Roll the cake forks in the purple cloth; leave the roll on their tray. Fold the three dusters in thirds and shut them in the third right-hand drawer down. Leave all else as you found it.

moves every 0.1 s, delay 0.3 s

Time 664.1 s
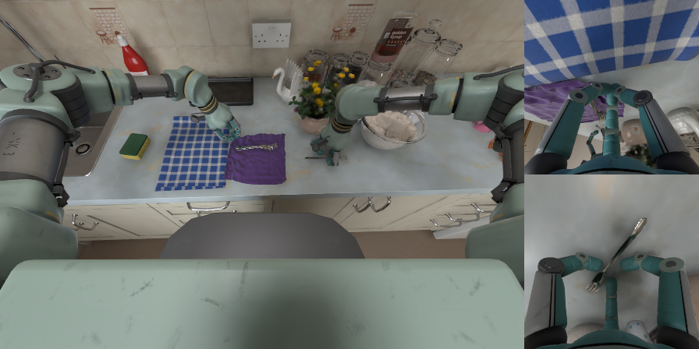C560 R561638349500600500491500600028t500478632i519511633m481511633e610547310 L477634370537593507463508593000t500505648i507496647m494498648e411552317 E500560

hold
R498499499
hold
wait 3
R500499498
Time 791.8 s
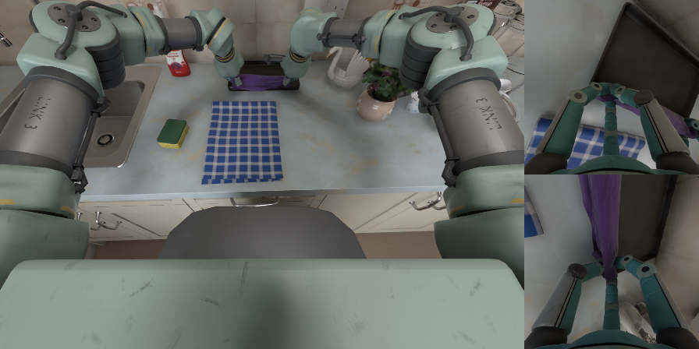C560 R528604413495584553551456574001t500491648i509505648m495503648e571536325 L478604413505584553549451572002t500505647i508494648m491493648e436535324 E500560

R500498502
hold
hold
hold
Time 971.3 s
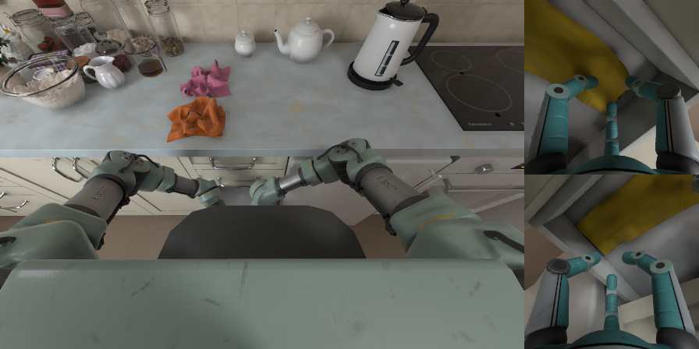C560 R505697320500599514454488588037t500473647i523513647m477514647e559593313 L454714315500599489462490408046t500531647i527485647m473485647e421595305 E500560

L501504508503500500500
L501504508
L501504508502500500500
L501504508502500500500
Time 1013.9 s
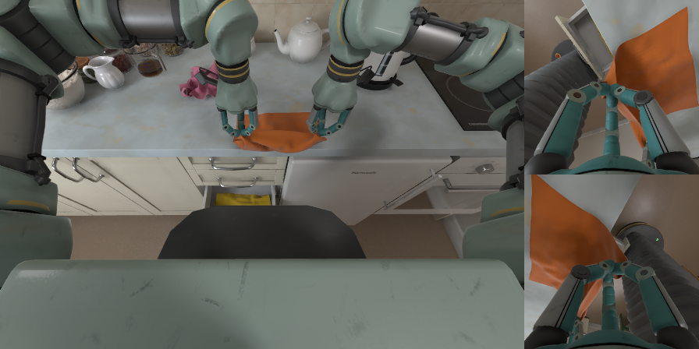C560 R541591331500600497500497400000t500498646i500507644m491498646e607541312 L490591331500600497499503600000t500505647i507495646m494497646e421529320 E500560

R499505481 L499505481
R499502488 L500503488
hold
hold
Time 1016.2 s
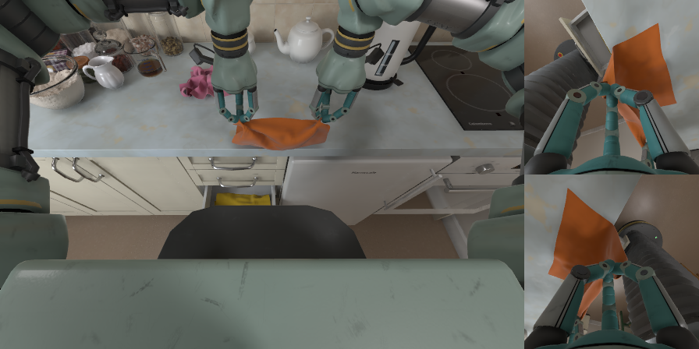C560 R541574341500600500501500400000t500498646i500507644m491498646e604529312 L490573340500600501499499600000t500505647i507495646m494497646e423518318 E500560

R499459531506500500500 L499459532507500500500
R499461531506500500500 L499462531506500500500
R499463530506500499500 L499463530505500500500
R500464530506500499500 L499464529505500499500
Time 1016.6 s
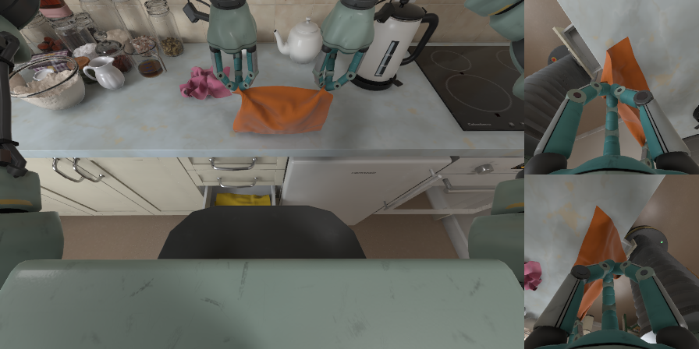C560 R541562351500600506501506400000t500498646i500507644m491498646e600523314 L490562351500600507499493600000t500505647i507495646m494497646e426509316 E500560

R500465529506500499500 L499465529505500499500
R500465529506500500500 L499466528506500499500
R499467529505500500500 L499467529506500500500
R499472531506500500500 L499473530506500500500
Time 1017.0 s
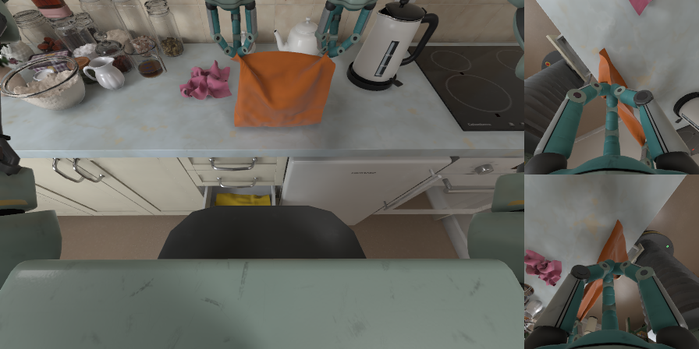C560 R541549362500599513501513401000t500498646i500507644m491498645e593516315 L489549362500599513499487599000t500505647i507495646m494497646e432502314 E500560

R500479532506500500500 L499479532506500500500
R500484533506500500500 L499484533506500500500
R500487533506500499500 L499486533506500500500
R499492529506500499500 L499492529506500500500
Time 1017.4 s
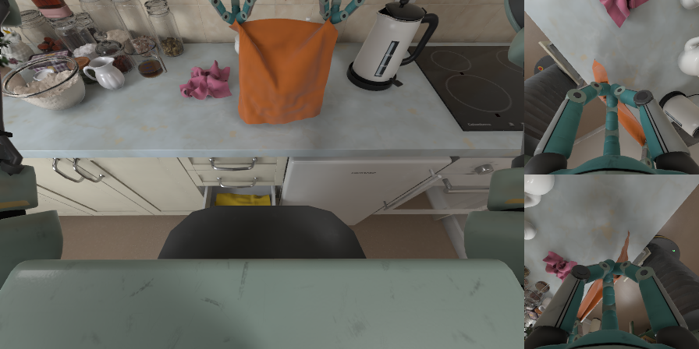C560 R541540373500598519501519402000t500498646i500507644m491498645e585512317 L489540373501598519499481598000t500505647i507495646m494497646e440498313 E500560

R499498524505500499500 L499498524505500500500
R499502520505500500500 L498503521505500500500
R500503519505500500500 L499503519505500500500
R500503518505500500500 L499503519505500500500
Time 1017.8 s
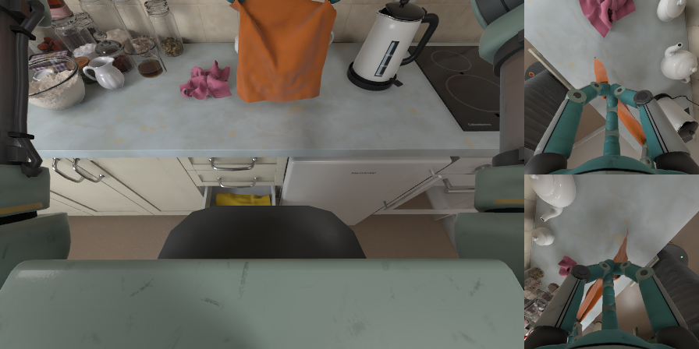C560 R541537384501597525501525403000t500498646i500507644m491498645e576513319 L489537384501597525499475597000t500505647i507495646m493497646e448499314 E500560

R500504517504500499500 L500505517504500500500
R499508510502500500500 L499509510
R499514501500500500500 L499514501500500500500
R499517494498500500500 L499518494498500500500
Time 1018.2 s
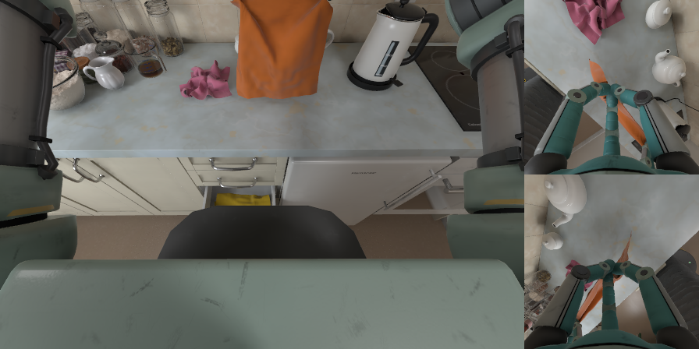C560 R541539393501595530501530405000t500498646i500507644m491498645e572516321 L489539392501595530499470595000t500505647i507495646m493497646e453502316 E500560

R500518491498500500500 L499519491497500500500
R500517486497500500500 L499518485496500500500
R500517480496500500500 L499517479496500500500
R500516475495500500500 L499516474495500500500
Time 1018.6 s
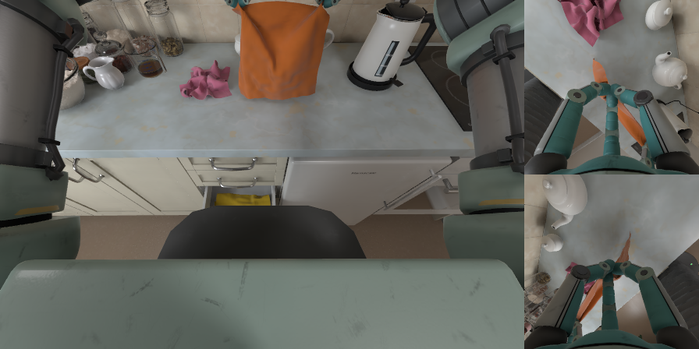C560 R541545392501596528501528404000t500498646i500507644m491498645e573519322 L489545391500596528499472596000t500505647i507495646m493497646e451504317 E500560

R500516473495500500500 L499516473495500500500
R500515473495500501500 L499516473495500500500
R500516473495500501500 L500517474495500500500
R500518473495500501500 L499518474495500500500
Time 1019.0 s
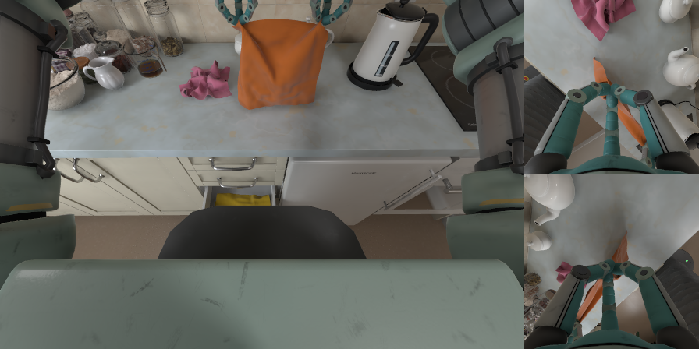C560 R541551384501597523501523403000t500498646i500507644m491498645e580523321 L489551383500597523499477597000t500505647i507495646m493497646e443505317 E500560

R500520474495500500500 L499520474495500500500e486514504
R500521474495500500500 L499521474495500500500
R499521474495500500500 L499522474495500500500
R499521474495500500500 L500522474496500500500
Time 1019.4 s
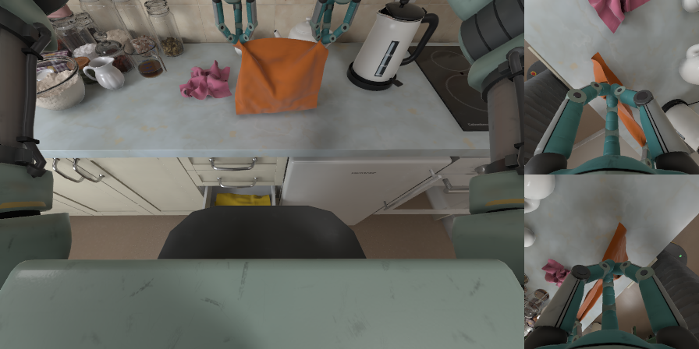C560 R541557376500598518501518402000t500498646i500507644m491498645e587525319 L489557376500598518500482598000t500505647i507495646m493497646e437507317 E500560

R499521474495500500500 L500522473496500500500
R500522474495500500500 L500522473496500500500
R500523473496500501500 L499522474495500500500
R500524473496500501500 L499524473495500500500
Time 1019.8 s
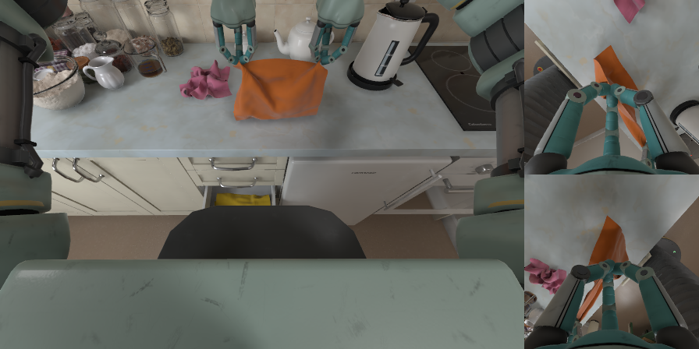C560 R541566367500599512501512401000t500498646i500507644m491498645e593528318 L489566366500599513499487599000t500505647i507495646m493497646e432512318 E500560

R500525472496500500500e510520498 L500526472495500500500
R500527471496500500500e511522497 L500527471496500500500
R499527470496500500500 L500527470496500500500
R499527470496500500500 L499527470496500500500
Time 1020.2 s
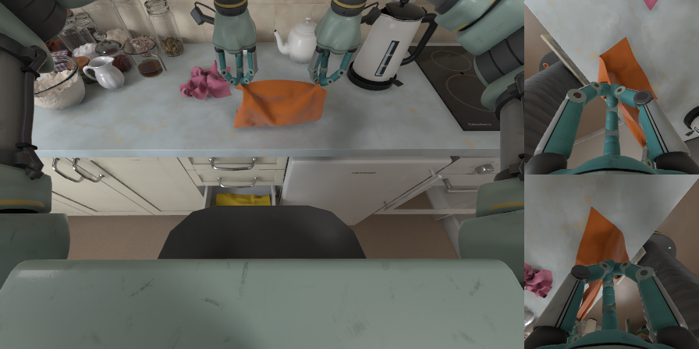C560 R541575357500600507501507400000t500498646i500507644m491498645e598533316 L489575357500600507499493600000t500505647i507495646m493497646e427516319 E500560

R499526471496500500500 L499527471496500500500
R500522476497500500500 L499522476497500500500
R500517481498500500500 L499517481
R500513485498500500500 L499513485499500500500
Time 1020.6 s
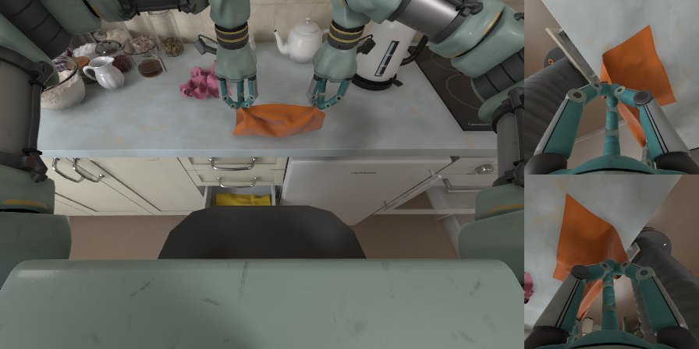C560 R541585347500600503501503400000t500498646i500507644m491498645e602539315 L489585347500600503499497600000t500505647i507495646m493497646e424523320 E500560

R500511485 L500512485499500500500
R499511485 L500512485
R499510486499500500500 L500510486499500500500
R499507490 L499507490
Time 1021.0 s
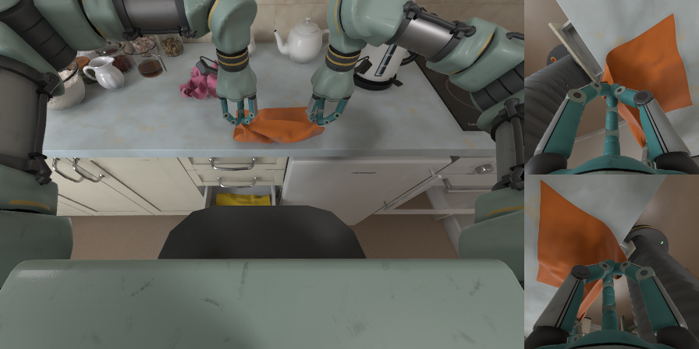C560 R541589343500600501501501400000t500498646i500507644m491498645e604543314 L489589342500600501499499600000t500505647i507495646m493497646e422527320 E500560

L499503494499500500500
L499500498
hold
hold
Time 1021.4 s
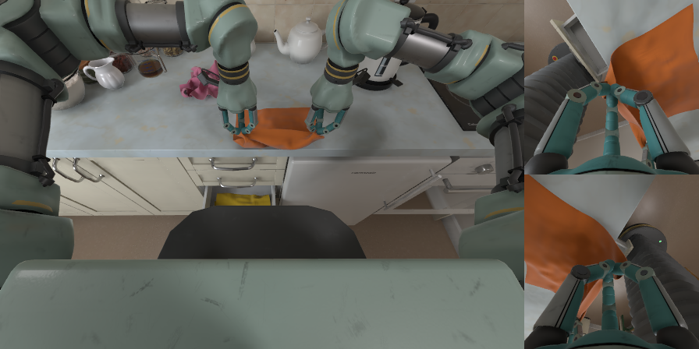C560 R541593339500600500501500400000t500498646i500507644m491498645e605545313 L489592339500600500499500600000t500505647i507495646m493497646e421529321 E500560

R499500502 L500500502
R499501506500499500500 L499501505500499500500
R499502511 L499503509
R498503515500498500500 L498504513500498500500
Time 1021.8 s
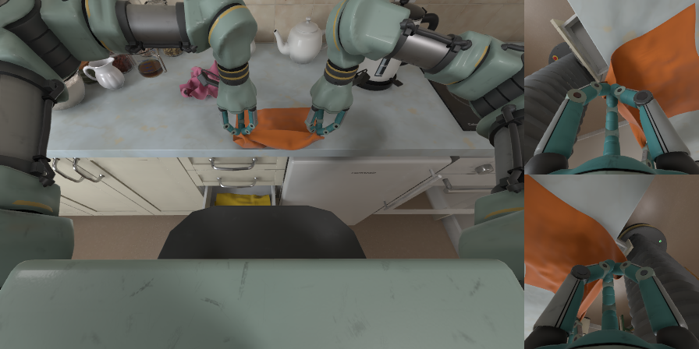C560 R541593339500600500501500400000t500498646i500507644m491498645e605545313 L489593339500600500499500600000t500505647i507495646m493497646e422529321 E500560

R498504517 L498505515
R497505517501498500500 L498505515501498500500
R498506516501498500500 L498507514
R498508515 L498508513
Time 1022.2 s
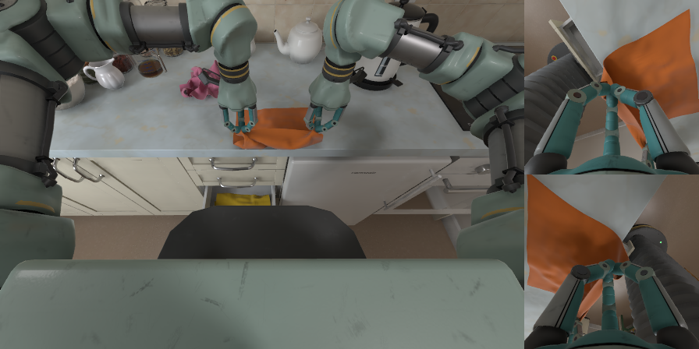C560 R541594345500600499502499400000t500498646i500507644m491498645e603547314 L489594344500600500497500600000t500505647i507495646m493497646e422530321 E500560

R499509514 L499510512500499500500
R499511514500499500500 L499511511500498500500
R499511514500498500500 L499512511
R499511514 L499512511
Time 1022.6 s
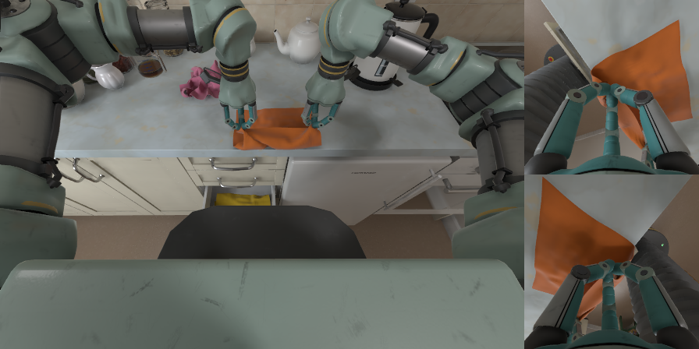C560 R540597350500600500504500400000t500498646i500507644m491498645e601550316 L488597348500600500496500600000t500505647i507495646m493497646e424532322 E500560

R499512512 L499512510500499500500
R499513511501499500500 L499513508
R499514509 L499514507
R499515508 L499514507501499500500
